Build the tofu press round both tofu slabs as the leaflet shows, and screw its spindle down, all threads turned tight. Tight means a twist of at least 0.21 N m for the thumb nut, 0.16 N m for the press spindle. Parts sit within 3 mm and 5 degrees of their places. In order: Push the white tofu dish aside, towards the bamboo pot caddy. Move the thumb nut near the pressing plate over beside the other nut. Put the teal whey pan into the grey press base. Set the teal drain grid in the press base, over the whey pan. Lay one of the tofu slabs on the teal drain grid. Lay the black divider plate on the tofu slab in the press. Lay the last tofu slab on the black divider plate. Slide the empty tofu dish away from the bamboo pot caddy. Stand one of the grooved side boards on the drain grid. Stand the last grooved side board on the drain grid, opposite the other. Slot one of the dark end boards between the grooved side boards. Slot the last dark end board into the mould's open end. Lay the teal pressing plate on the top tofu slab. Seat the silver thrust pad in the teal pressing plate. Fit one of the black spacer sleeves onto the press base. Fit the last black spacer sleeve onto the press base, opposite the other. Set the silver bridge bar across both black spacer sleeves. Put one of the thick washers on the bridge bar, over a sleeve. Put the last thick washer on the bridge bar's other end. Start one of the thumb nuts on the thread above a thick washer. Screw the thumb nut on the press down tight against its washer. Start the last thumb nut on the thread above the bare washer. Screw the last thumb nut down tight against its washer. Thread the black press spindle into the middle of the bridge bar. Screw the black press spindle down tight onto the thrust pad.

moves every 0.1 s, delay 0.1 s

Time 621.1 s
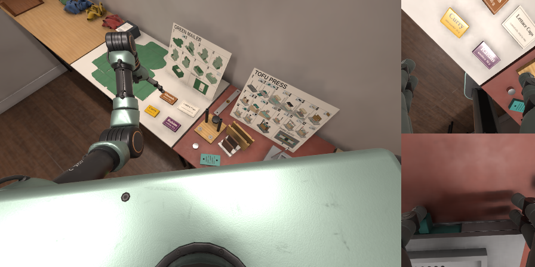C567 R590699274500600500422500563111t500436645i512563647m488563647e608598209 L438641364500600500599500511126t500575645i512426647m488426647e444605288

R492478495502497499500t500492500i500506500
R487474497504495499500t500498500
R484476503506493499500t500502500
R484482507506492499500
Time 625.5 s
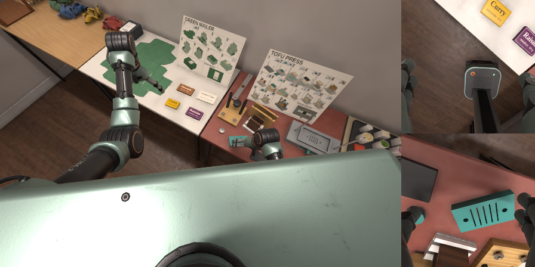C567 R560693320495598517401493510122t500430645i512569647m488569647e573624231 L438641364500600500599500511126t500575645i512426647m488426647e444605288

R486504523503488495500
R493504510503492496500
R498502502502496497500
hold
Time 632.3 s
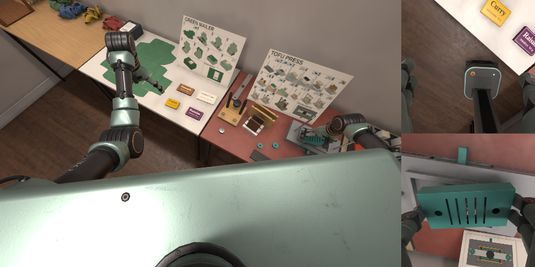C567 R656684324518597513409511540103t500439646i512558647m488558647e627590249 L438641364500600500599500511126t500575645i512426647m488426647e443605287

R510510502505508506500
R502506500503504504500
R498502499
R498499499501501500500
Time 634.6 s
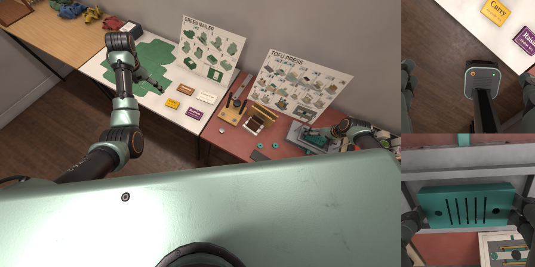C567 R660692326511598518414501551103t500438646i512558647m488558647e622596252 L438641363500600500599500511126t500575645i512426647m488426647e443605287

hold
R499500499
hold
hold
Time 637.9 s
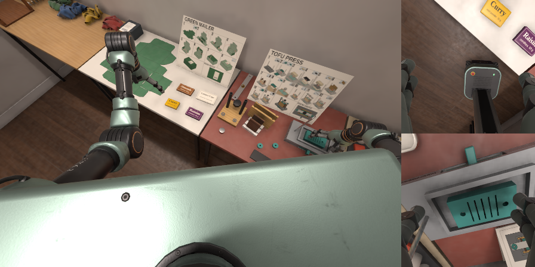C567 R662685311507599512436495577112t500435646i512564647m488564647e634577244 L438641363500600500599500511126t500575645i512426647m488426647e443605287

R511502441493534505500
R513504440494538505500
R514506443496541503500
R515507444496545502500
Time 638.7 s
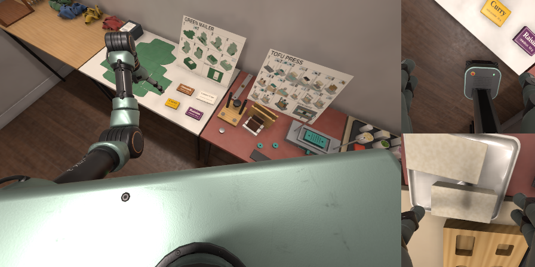C566 R673691266500600498546502589112t500435646i512564647m488564647e635569236 L437640364500600500599500511126t500575645i512426647m488426647e443605288

R499501497501508500500
R499500499501503500500
hold
R499498499
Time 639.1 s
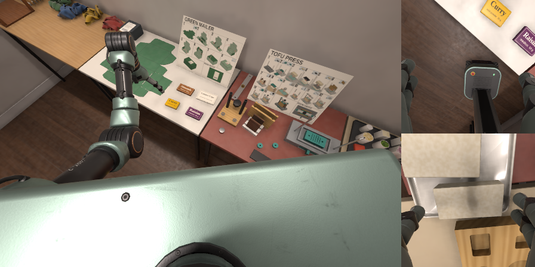C567 R674692265499600500557500582112t500435646i512564647m488564647e635570235 L438641364500600500599500511126t500575645i512426647m488426647e443605288

hold
hold
hold
R499500499
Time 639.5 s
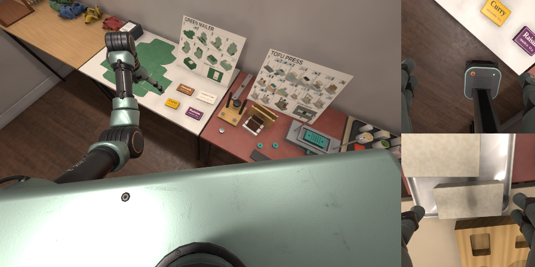C567 R673692265500600500557500582112t500435646i512564647m488564647e635570235 L438641364500600500599500511126t500575645i512426647m488426647e443605288

R499502499
R499504499500499500500
R499504499
R499504498
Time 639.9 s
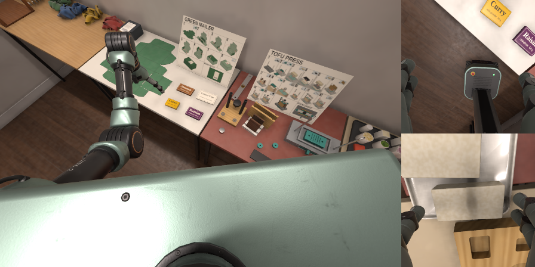C567 R673694265499600500556500583112t500435646i512564647m488564647e634573234 L438641364500600500599500511126t500575645i512426647m488426647e443605288

R499504499500499499500
R499505499
R499505499
R499504499
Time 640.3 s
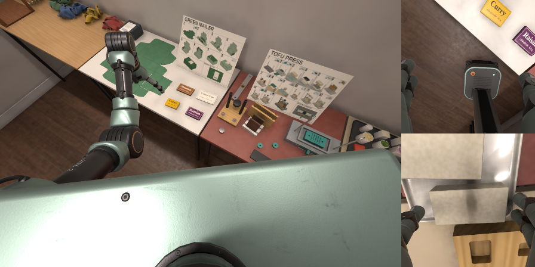C567 R673696265500600500555500583112t500435646i512564647m488564647e632577233 L438641364500600500599500511126t500575645i512426647m488426647e443605288

R499504499
R499504499
R499505499
R499504499
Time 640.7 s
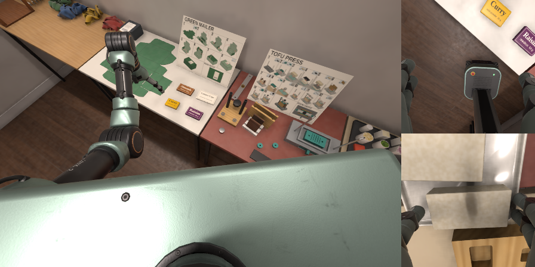C567 R673699265500600500555500583112t500435646i512564647m488564647e631581233 L438641364500600500599500511126t500575645i512426647m488426647e443605288

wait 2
Rt500502500i500498500m500498500
Rt500511500i500490500m500490500
Rt500512500i500489500m500489500
R500498499i500489500m500489500
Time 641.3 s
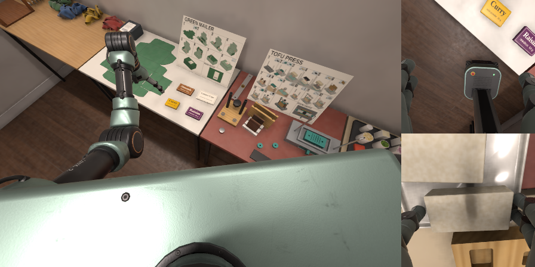C567 R673699265500600500555500583102t500440646i512559647m488559647e630581233 L438641364500600500599500511126t500575645i512426647m488426647e443605288

Rt500501500i500501500m500501500
Rt500499501i500499501m500499501
Rt500503502i500497501m500497501
Rt500505502i500493501m500493501
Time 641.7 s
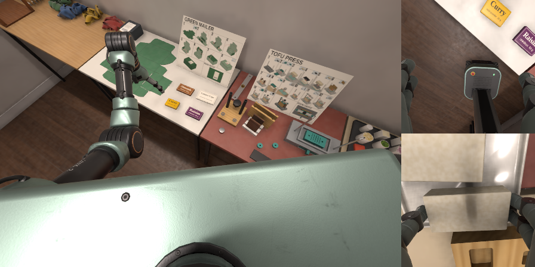C567 R674699265500600500555500583097t500442646i512556647m488556647e630581233 L438641364500600500599500511126t500575645i512426647m488426647e443605288

hold
Rt500508500i500492500m500492500
hold
hold
Rt500508500i500493500m500493500
Rt500509500i500493500m500493500
Ri500492500m500492500
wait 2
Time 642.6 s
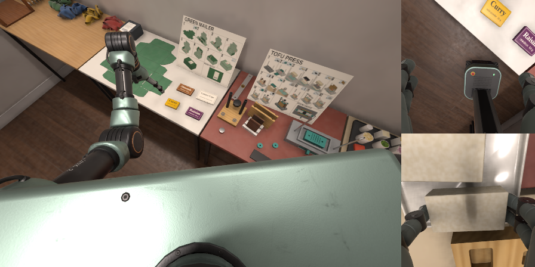C567 R673699265500600500555500583087t500446646i512550647m488550647e630581233 L438641364500600500599500511126t500575645i512426647m488426647e443605288

Rt500509500i500492500m500492500
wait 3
R499492499t500510500i500492500m500492500
R500484499500499500500
R503473505499492500500
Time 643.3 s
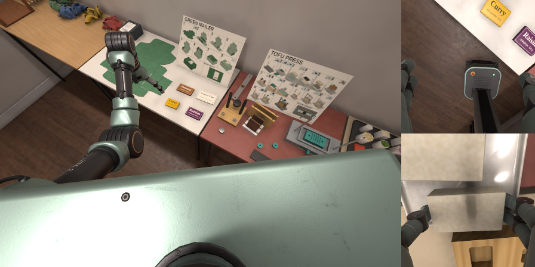C567 R674696265500600500555500584084t500448646i512549647m488549647e632577233 L437641364500600500599500511126t500575645i512426647m488426647e443605288

R504467514498483501500
R501471529498472501500
R496478542498464501500
R488483549499464500500t500510500i500492500m500491500
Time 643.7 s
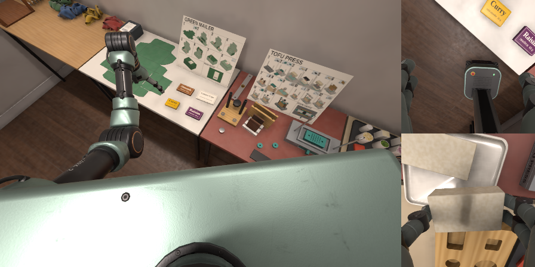C567 R674685277500600497519503598082t500449646i512548647m488548647e637567242 L437641364500600500599500511126t500575645i512426647m488426647e443605288

R482487549501467499500
R479490548502468499500
R479492546502469499500
R481494549502468499500
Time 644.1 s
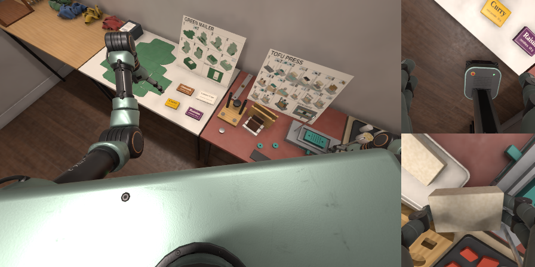C567 R667681298502600499471502596080t500450646i512547647m488547647e636571245 L437641363500600500599500511126t500575645i512426647m488426647e443605287

R484496550502468499500
R487499549502470499500
R489501549502469500500
R492502536501472501500
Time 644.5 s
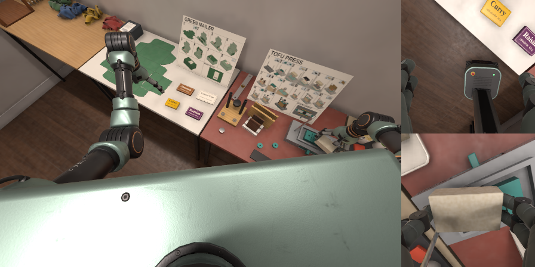C567 R661682320502600502430500571079t500450646i512546647m488546647e627588254 L438641364500600500599500511126t500575645i512426647m488426647e443605287

R494502521499477502500
R497501508498485501500
R498500501499492500500
R499499498500496500500
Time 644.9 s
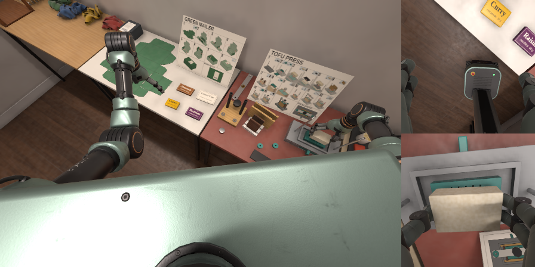C567 R660683326500600500414500552079t500450646i512546647m488546647e622593262 L438641363500600500599500511126t500575645i512426647m488426647e443605287

hold
hold
hold
R499502499499500499500
R498506499
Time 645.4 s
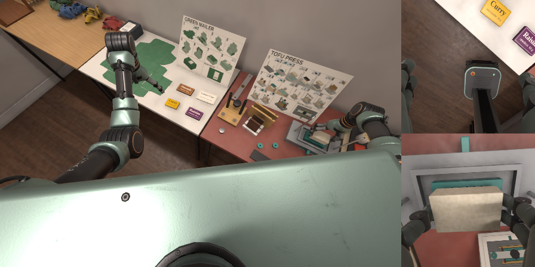C567 R660683326500600500414500551079t500450646i512546647m488546647e622594263 L438641363500600500599500511126t500575645i512426647m488426647e443605287

R498506499
R498505499
hold
hold
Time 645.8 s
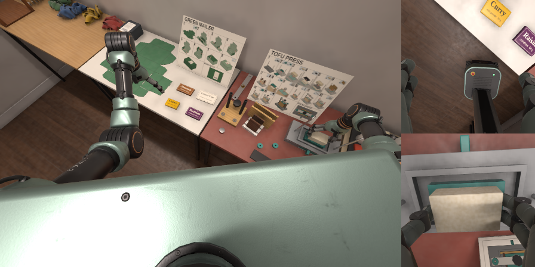C567 R660687326500600499414501551079t500450646i512546647m488546647e620596265 L438641363500600500599500511126t500575645i512426647m488426647e443605287

hold
R499498498t500506500i500495500m500495500
Rt500502500i500498500m500498500
Rt500499500i500501500m500501500
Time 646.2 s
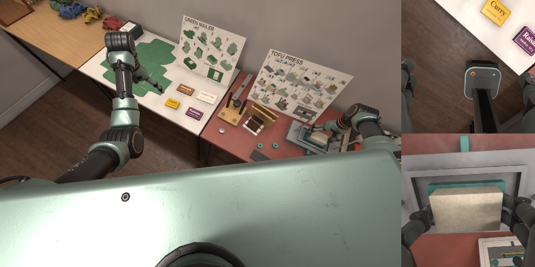C567 R660687326500600499414501551080t500449646i512546647m488546647e620596265 L438641363500600500599500511126t500575645i512426647m488426647e443605287

Rt500498500i500502500m500502500
Rt500497500i500504500m500504500
Rt500496500i500504500m500504500
Rt500488500i500512500m500512500
Rt500490500i500512500m500512500
hold
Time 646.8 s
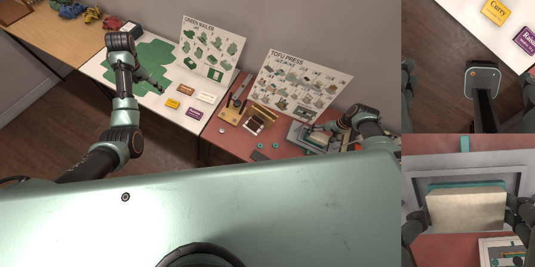C567 R660687326500600499414501551097t500441646i512555647m488555647e620596265 L438641363500600500599500511126t500575645i512426647m488426647e443605287

hold
hold
hold
hold
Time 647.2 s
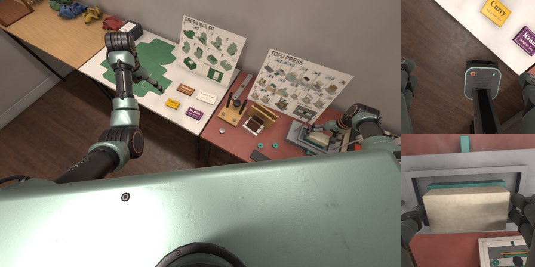C567 R660687326500600499414501551107t500437646i512561647m488561647e620596265 L438641363500600500599500511126t500575645i512426647m488426647e443605287

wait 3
R499497499
R499492499
R499486499
R499483499
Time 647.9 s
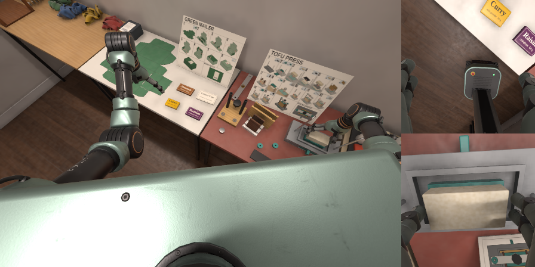C567 R660684326501600499414501551107t500437646i512561647m488561647e622594263 L438641363500600500599500511126t500575645i512426647m488426647e443605287

R499484498
R499488498
R499493499
hold
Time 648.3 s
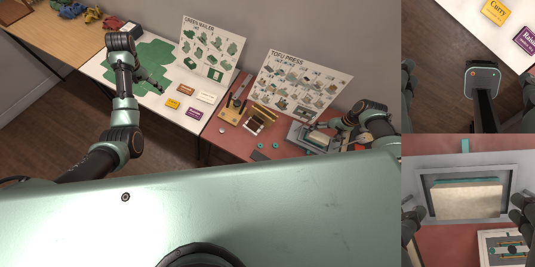C567 R660679326501600499414501551107t500437646i512561647m488561647e624591261 L438641363500600500599500511126t500575645i512426647m488426647e443605287

hold
hold
hold
R490494493494492501500t500509500i500493500m500493500
R480491487489483502500t500513500i500489500m500489500
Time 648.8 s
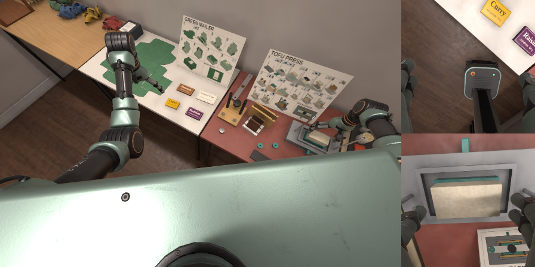C567 R659679326500600498413501549107t500437646i512561647m488561647e624592261 L438641363500600500599500511126t500575645i512426647m488426647e443605287

R467492483484473504500i500489500m500489500
R456496480481466504500t500507500i500489500m500489500
R447505479483463500500t500504500i500496500m500496500
R444515479488465494500t500504500i500496500m500496500
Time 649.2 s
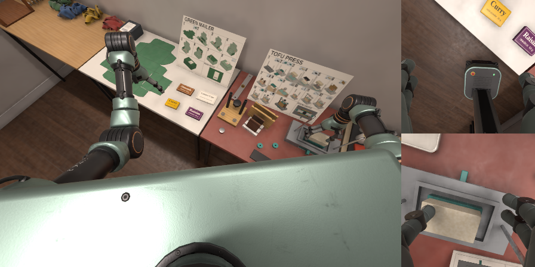C567 R644677318502597474400504507082t500449646i512548647m488548647e619598259 L438641363500600500599500511126t500575645i512426647m488426647e443605287

R443519481497472489500t500498500i500500499m500500499
R443518482505479488500t500499500i500496500m500495500
R441517482510485493500t500500499i500498500m500498500
R442515483512489500500i500499500m500499500
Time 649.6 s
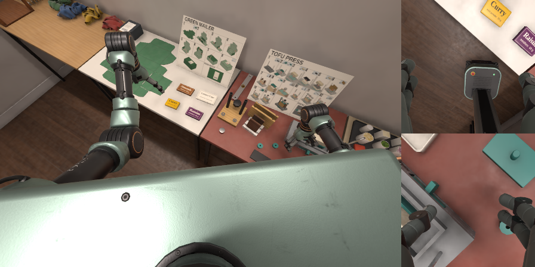C567 R620686310527594479407520469079t500450646i512546647m488545647e607611243 L438641363500600500599500511126t500575645i512426647m488426647e443605287

R445514484510489508500t500506500i500496500m500497500
R447515484506487514500t500501500i500499500m500499500
R449516484501478518500t500504500i500496500m500496500
R455514487498470519500t500501500i500501500m500501500
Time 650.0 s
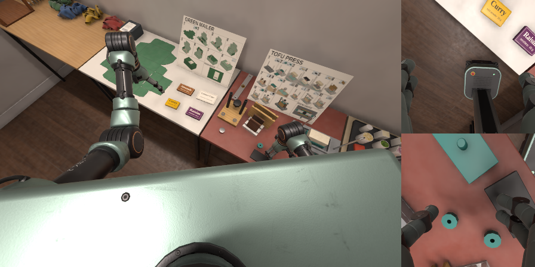C566 R596693304516599495412512453073t500453645i512543647m488543647e599614231 L438641364500600500599500511126t500575645i512426647m488426647e444605288

R470511491499469514500
R487507495502476507500
R496504497503484503500
R499501499503492501500
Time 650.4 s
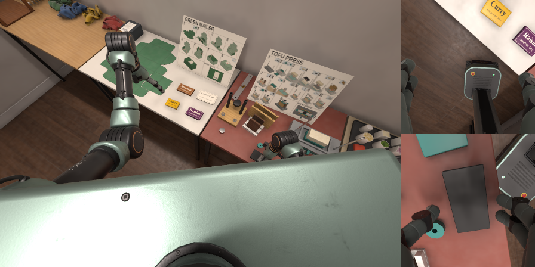C567 R585697301501600498438499422072t500455645i512544647m488544647e597615227 L438641364500600500599500511126t500575645i512426647m488426647e444605288

R500500499502497500500
R500499499501499500500
hold
hold
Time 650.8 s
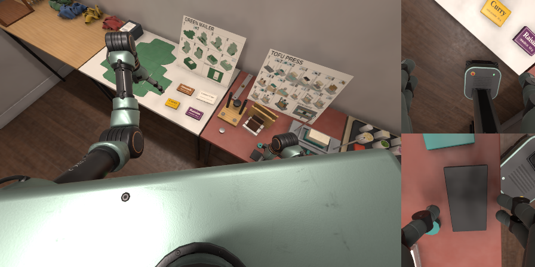C567 R584698301500600500442500419073t500455645i512544647m488544647e597614227 L438641364500600500599500511126t500575645i512426647m488426647e444605288

hold
hold
hold
R500500499
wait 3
R500503499
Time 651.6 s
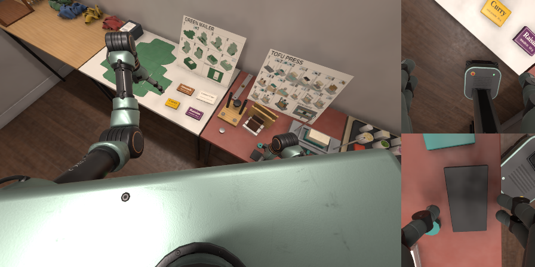C567 R585698301501600500442500419073t500455645i512544647m488544647e597614227 L438641364500600500599500511126t500575645i512426647m488426647e444605288

R499506500
R499509500
R499511499
R499509499
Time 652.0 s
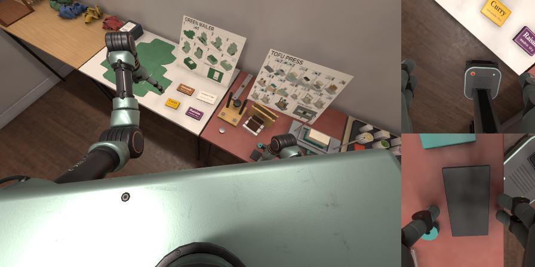C567 R585702302500600500442500419073t500454645i512544647m488544647e595616227 L438641364500600500599500511126t500575645i512426647m488426647e444605288

R500505499
hold
hold
hold
Rt500505500i500495500m500495500
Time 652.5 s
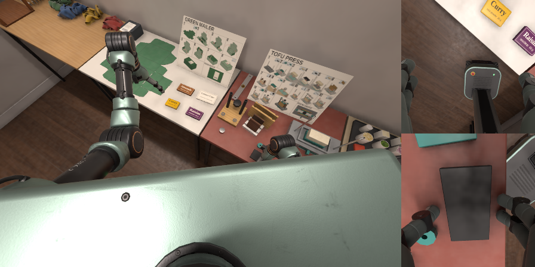C566 R585703302500600500442500419073t500455645i512544647m488544646e594616228 L438641364500600500599500511126t500575645i512426647m488426647e444605288

R500500499
Rt500505500
Rt500505500i500495500m500495500
Rt500505500i500495500m500495500
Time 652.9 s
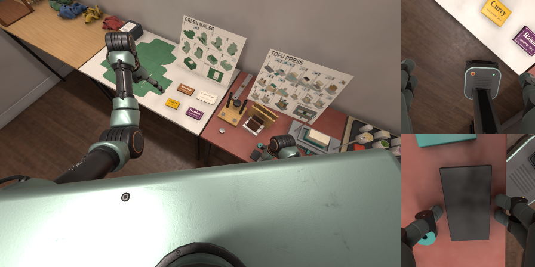C567 R585703302500600500442500419064t500460645i512541646m488541646e594616228 L438641364500600500599500511126t500575645i512426647m488426647e444605288

Rt500505500i500495500m500495500
Rt500505500i500495500m500495500
Rt500505500i500495500m500495500
Rt500505500i500495500m500495500
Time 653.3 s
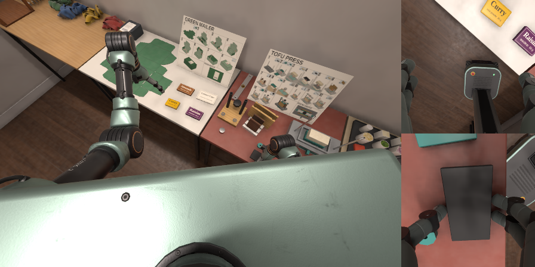C567 R585703302500600500442500419054t500466646i512536647m488536646e594616228 L438641364500600500599500511126t500575645i512426647m488426647e444605288

Rt500501500i500499500m500499500
R500500499t500507499i500495500m500495500
R500500499500500500500t500513497i500490499m500490499
Rt500518496i500487498m500487498
hold
R500499499t500517496i500485498m500485498
R500493499
R501484500500503500500
R507476503500516501500i500486497
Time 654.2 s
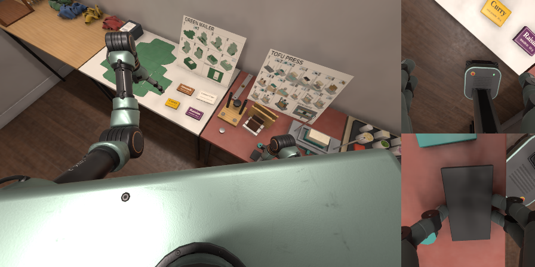C567 R585701302500600500441500419052t500467645i512536647m488536647e596615227 L438641364500600500599500511126t500575645i512426647m488426647e444605287

R515472508501530502500
R522476516500540501500
R526480524500545499500
R525484529503546496500
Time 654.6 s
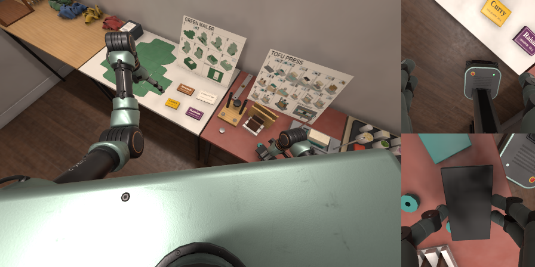C566 R592691307499600500411499455052t500467645i512535647m488536647e608609234 L438641364500600500599500511126t500575645i512426647m488426647e443605288

R522487529506542494500
R516490523509531492500
R510493515509519492500
R504496505506509495500
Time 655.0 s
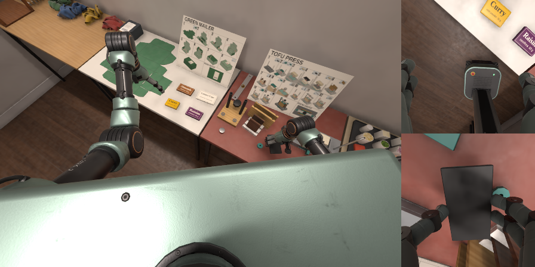C567 R601686318510599508401509508052t500467645i512535647m488536647e609609237 L438641363500600500599500511126t500575645i512426647m488426647e443605287

hold
hold
hold
hold
